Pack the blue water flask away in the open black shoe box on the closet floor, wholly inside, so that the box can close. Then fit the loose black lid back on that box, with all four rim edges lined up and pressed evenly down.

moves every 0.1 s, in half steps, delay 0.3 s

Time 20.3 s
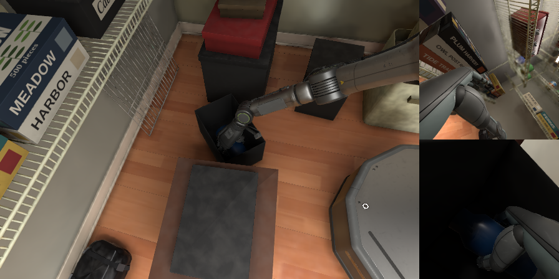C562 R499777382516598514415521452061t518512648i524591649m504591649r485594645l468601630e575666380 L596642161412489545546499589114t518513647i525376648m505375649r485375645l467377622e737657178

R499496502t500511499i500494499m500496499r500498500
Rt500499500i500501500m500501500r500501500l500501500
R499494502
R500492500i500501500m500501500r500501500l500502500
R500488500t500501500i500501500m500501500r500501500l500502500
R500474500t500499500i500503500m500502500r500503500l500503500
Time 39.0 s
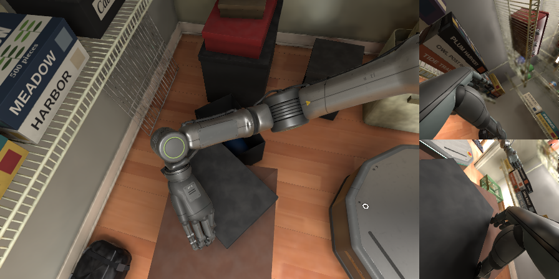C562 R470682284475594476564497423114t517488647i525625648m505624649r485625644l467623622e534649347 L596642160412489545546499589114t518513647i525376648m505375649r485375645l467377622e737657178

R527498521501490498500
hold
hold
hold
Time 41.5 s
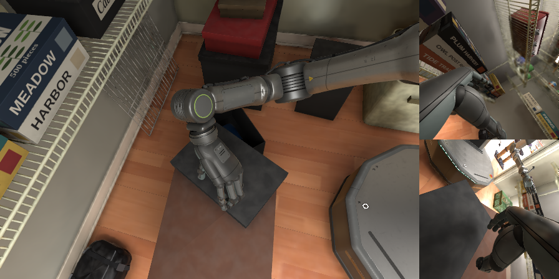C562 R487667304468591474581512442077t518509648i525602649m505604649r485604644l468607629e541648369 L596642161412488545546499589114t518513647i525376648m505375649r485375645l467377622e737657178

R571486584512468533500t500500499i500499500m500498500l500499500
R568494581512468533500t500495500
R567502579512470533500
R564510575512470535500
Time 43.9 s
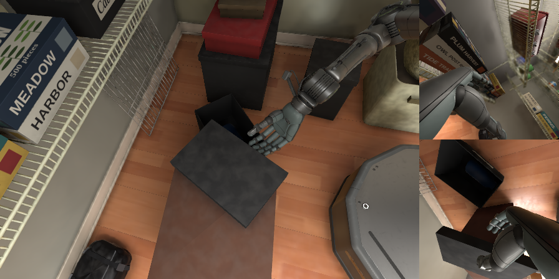C562 R514685346413512452510599506070t518512648i525599649m505600649r485601644l467603630e624645418 L596642160412489545546499589114t518513647i525376648m505375649r485375645l467377622e737657178

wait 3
R499498497
hold
hold
R498500499
hold
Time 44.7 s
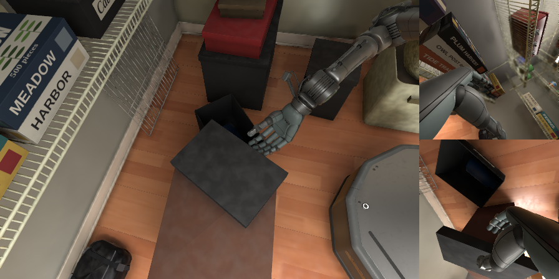C562 R514685346413511452509599505070t518512648i525599649m505600649r485601644l467603630e625646417 L596642160412489545546499589114t518513647i525376648m505375649r485375645l467377622e737657178

hold
hold
R490498486t500503500i500497500m500497500r500496500l500497500
R478498472t500505500i500496500m500495500r500495500l500496500
R467498460i500496500r500495500l500496500
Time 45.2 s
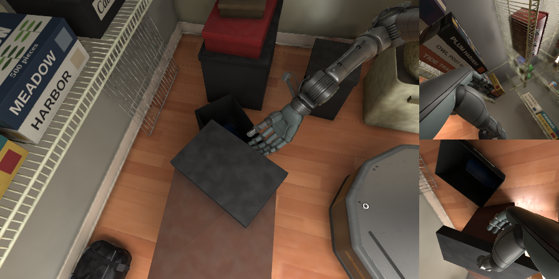C562 R514685345413511452509599505070t518512648i525599649m505600649r485601644l467603630e625647417 L596642160412489545546499589114t518513647i525376648m505375649r485375645l467377622e736657178

R464498457t500504500i500495500m500495500r500495500l500496500
R468498462500502500500t500504500i500495500m500495500r500495500l500496500
R477498474t500504500i500495500m500495500r500495500l500496500
R486496485t500504500i500494500m500495500r500495500l500496500
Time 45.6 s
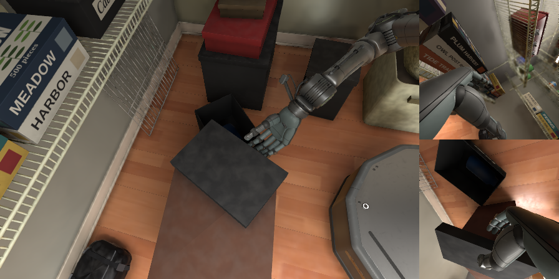C562 R511685342413510452509599505062t518516648i525596649m505596649r485596644l468599630e622651413 L596642160412489545546499589114t518513647i525376648m505375649r485375645l467377622e737657178

R494494494t500504500i500494500m500495500r500495500l500496500
R499490497t500504500i500494500m500495500r500495500l500496500
R500490500t500504500i500494500m500495500r500495500l500496500
R500488500t500504500i500494500m500495500r500495500l500496500
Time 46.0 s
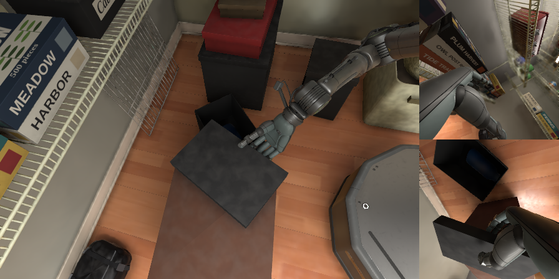C562 R506685337412511453509599505052t518520648i525590649m505590649r485590644l468594630e618657407 L596642160412489545546499589114t518513647i525376648m505375649r485375645l467377622e736657178

R500490500t500505500i500494500m500495500r500496500l500496500
R500490500t499505500i500494500m500495500r500496500l500496500
R500490500t499505500i500499500m500495500r500496500l500496500
R500488500t500505500m500495500r500496500l500495500
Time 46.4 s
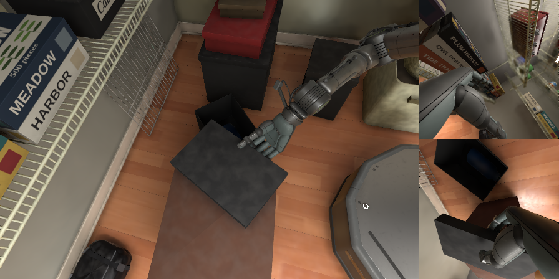C562 R506684337412511453509599505040t518525648i525582650m505584649r485584644l468589630e617657407 L596642160412489545546499589114t518513647i525376648m505375649r485375645l467377622e736657178

R502488501t500505500m500495500r500496500l500495500
R502488501t500505500m500495500r500496500l500495500
R502490501t500505500m499495500r500496500l499500500
Rt500505500m499495500r500496500l500501500
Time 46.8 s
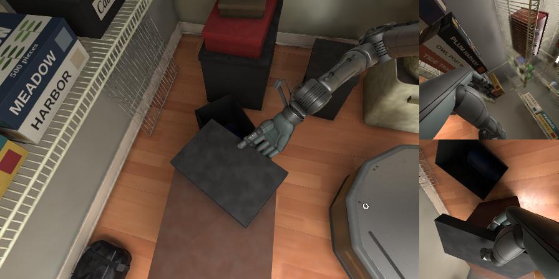C562 R506682337412511453509599505030t518530648i525579650m505577649r485579644l468584630e616656408 L596642160412489545546499589114t518513647i525376648m505375649r485375645l467377622e737657178

Rt500505500m500495500r500496500
Rt500505500m500495500r500496500
R500498500t500505500m500495500r500496500
Rt500505500m500495500r500496500
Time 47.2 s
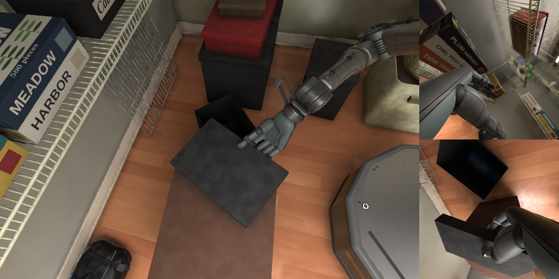C562 R506681337412511453509599505021t518536648i525579650m504571649r485574644l467582630e616655409 L596642160412489545546499589114t518513647i525376648m505375649r485375645l467377622e736657178

Rt500501500m500494500r500496500
R502486501499500502500t501515495i500491498m501496498l500499500
R503468503497500503500t503530487i500483495m501493495r500499500
R507442504496500505500t505542479i499478492m501491494l500498500
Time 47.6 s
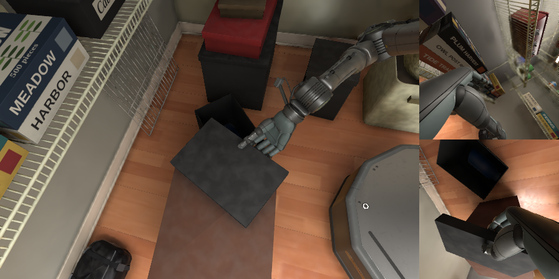C562 R506681337412510453509599505014t518541649i525579650m504566650r485569644l468582630e616655409 L596642160412489545546499589114t518513647i525376648m505375649r485375645l467377622e736657178

R510420508496500507500t505538480r501494498l500497499
R512404508495500509500t505536482i499482494m500491496r500495498
R511398510494500511500i500487496m500489495l500498500
R509406511494500513500i500491497m500488494l500499500
